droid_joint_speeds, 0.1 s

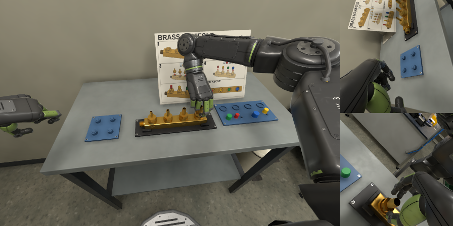R joints 103 22 -109 70 126 -113 -146, 458 -167 968, 0 0 -100, -97 -23 0, 35, tips 15 22 124, 24 71 125, 6 72 125, -10 40 66, -22 39 60. L joints 49 95 -35 128 100 -57 -32, 389 328 1021, 32 19 -93, -50 86 0, 22, tips 17 -21 106, 17 -73 107, 6 -43 74, -10 -40 66, -21 -39 60. Torso joints 379. Base. Head -7 47. Camera 101 -7 1347, 67 -8 -74, -12 -99 0

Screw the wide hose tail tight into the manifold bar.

[0.01, 0.02, 0.01, 0.06, -0.05, 0.05, -0.02, 0.64, 0.000, 0.000, 0.000, 0.000, 0.000, 0.000, 0.000, 0.000, 0.000, 0.000, 0.000, 0.000, 0.000, 0.000, 0.000, 0.00, 0.01, -0.01, 0.00, 0.01, 0.01, -0.01, 0.77, 0.000, 0.000, 0.000, 0.000, 0.000, 0.000, 0.000, 0.000, 0.000, 0.000, 0.000, 0.000, 0.000, 0.000, 0.000, 0.000, 0.000, 0.000, 0.00, 0.00, 0.00]
